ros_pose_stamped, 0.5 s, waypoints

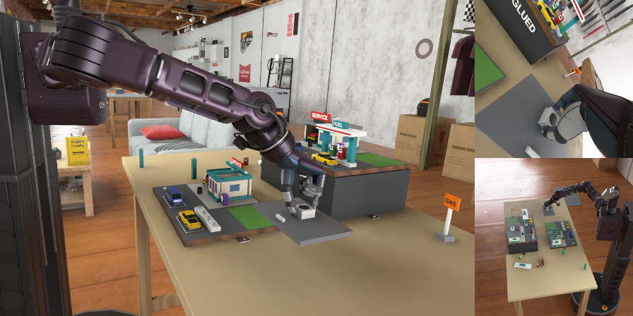R 556 -425 947, 7 -25 -97, 96 26 0, 15, tips 13 19 104, 12 56 105, 6 37 53, -9 36 47, -18 35 43. Base. Camera 338 -983 1187, 16 96 -25, 99 -15 3
pose: {position: {x: 0.5555, y: -0.4247, z: 0.9467}, orientation: {x: 0.602, y: 0.788, z: -0.078, w: 0.104}}
gripper: {position: 0.0150}
thumb: {thumb_x: 0.0127, thumb_y: 0.0191, thumb_z: 0.1043}
index: {index_x: 0.0123, index_y: 0.0560, index_z: 0.1053}
middle: {middle_x: 0.0056, middle_y: 0.0373, middle_z: 0.0531}
ring: {ring_x: -0.0086, ring_y: 0.0359, ring_z: 0.0469}
little: {little_x: -0.0184, little_y: 0.0353, little_z: 0.0427}
base: {forward: 0.0000, left: 0.0000, turn_left: 0.000}

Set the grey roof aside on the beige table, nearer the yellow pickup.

pose: {position: {x: 0.5615, y: -0.4419, z: 0.8987}, orientation: {x: 0.601, y: 0.788, z: -0.080, w: 0.106}}
gripper: {position: 0.0003}
thumb: {thumb_x: 0.0140, thumb_y: 0.0382, thumb_z: 0.0992}
index: {index_x: 0.0153, index_y: 0.0378, index_z: 0.0994}
middle: {middle_x: 0.0056, middle_y: 0.0374, middle_z: 0.0531}
ring: {ring_x: -0.0087, ring_y: 0.0362, ring_z: 0.0468}
little: {little_x: -0.0181, little_y: 0.0353, little_z: 0.0426}
